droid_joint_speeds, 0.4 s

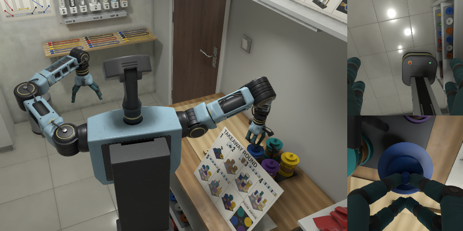R joints 12 122 -67 98 -51 42 33, 228 -619 135, 0 0 -100, -40 91 0, 6, tips 19 -10 130, 19 12 130, -19 5 130, -19 -4 130. L joints 105 38 -93 85 -79 97 -43, 524 181 330, 0 0 -100, 0 -100 0, 112, tips 19 66 131, 19 -66 131, -19 -66 131, -19 66 131. Torso joints 761. Base. Camera -824 67 1207, 77 -19 -61, -23 -97 2

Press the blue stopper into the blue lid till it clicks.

[-0.03, -0.07, 0.00, -0.04, -0.02, -0.03, 0.01, 1.00, 0.000, 0.000, 0.000, 0.000, 0.000, 0.000, 0.000, 0.000, 0.000, 0.000, 0.000, 0.000, 0.00, -0.01, 0.00, -0.01, 0.00, 0.00, 0.00, 0.00, 0.000, 0.000, 0.000, 0.000, 0.000, 0.000, 0.000, 0.000, 0.000, 0.000, 0.000, 0.000, 0.000, 0.000, 0.000, 0.000]
